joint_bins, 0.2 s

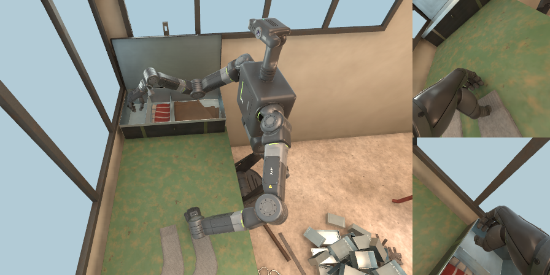R joints 51 16 -17 81 23 -85 7, 630 -209 1064, 7 1 -100, 99 14 7, 17, tips 15 31 124, 21 63 125, 4 63 125, -13 63 122, -27 65 110. L joints 49 68 -80 79 119 -54 -92, 373 397 825, -2 7 -100, -15 99 7, 54, tips 15 -12 124, 21 -81 125, 4 -82 125, -12 -83 122, -28 -85 110. Torso joints 392. Base. Camera 392 777 1933, -10 -63 -77, -99 16 0

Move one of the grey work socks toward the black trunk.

128 128 128 128 128 128 128 46 128 128 128 128 128 128 128 128 128 128 128 128 128 128 128 127 128 128 128 128 128 128 145 128 128 128 128 128 128 128 128 128 128 128 128 128 128 128 128 128 128 128
